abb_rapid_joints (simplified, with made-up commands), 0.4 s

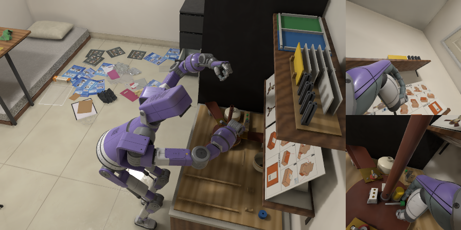R joints 116 -8 -84 56 85 -54 5, 559 234 871, -12 7 -99, 51 86 0, 16, tips 15 25 124, 15 68 125, 6 44 74, -10 40 66. L joints 127 84 -51 114 133 -29 -3, 458 209 1312, 48 -77 -42, -45 20 -87, 0, tips 17 -39 106, 20 -51 108, 7 -44 68, -10 -41 61. Torso joints 327. Base. Camera 454 -946 2181, -17 69 -71, 97 23 -1
T_ROB_R: MoveAbsJ [116.2,-7.7,-84.0,56.0,85.4,-54.4,5.4], v10, fine, tool0;
T_ROB_R: g_MoveTo 15.8;
T_ROB_R: Set_thumb [14.9,25.2,124.2];
T_ROB_R: Set_index [15.2,68.4,125.4];
T_ROB_R: Set_middle [6.3,43.5,74.2];
T_ROB_R: Set_ring [-9.9,40.3,66.5];
T_ROB_L: MoveAbsJ [127.3,83.8,-51.4,113.7,133.5,-29.3,-2.9], v10, fine, tool0;
T_ROB_L: g_MoveTo 0.0;
T_ROB_L: Set_thumb [17.4,-39.3,106.0];
T_ROB_L: Set_index [19.7,-51.0,107.7];
T_ROB_L: Set_middle [6.8,-44.0,68.4];
T_ROB_L: Set_ring [-10.1,-41.5,60.9];
Set_torso [326.9];
Set_base [0.0,0.0,0.0];

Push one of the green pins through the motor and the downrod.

T_ROB_R: MoveAbsJ [116.0,-3.6,-84.4,62.7,83.7,-54.1,9.5], v80, fine, tool0;
T_ROB_R: Set_thumb [15.0,25.8,124.7];
T_ROB_R: Set_index [15.1,68.2,125.6];
T_ROB_R: Set_middle [6.4,43.5,73.4];
T_ROB_R: Set_ring [-9.9,41.0,66.0];
T_ROB_L: MoveAbsJ [127.3,83.8,-51.4,113.7,133.4,-29.3,-2.8], v10, fine, tool0;
T_ROB_L: Set_thumb [18.2,-41.2,105.0];
T_ROB_L: Set_index [19.7,-49.0,106.7];
T_ROB_L: Set_middle [6.8,-44.0,68.9];
T_ROB_L: Set_ring [-10.1,-41.0,61.5];
Set_base [0.0,0.1,0.0];
